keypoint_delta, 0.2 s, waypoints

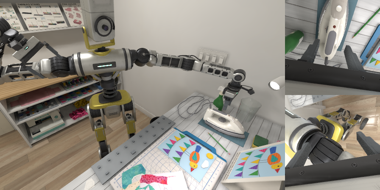R -431 225 605, 50 83 24, -54 52 -67, 110. L 528 542 694, 0 100 0, -73 0 -69, 60. Base. Camera 1489, -1 54 84, 100 2 0

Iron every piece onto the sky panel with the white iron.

R501500501500500499498499499 L510560500499500501501500499 B500500500
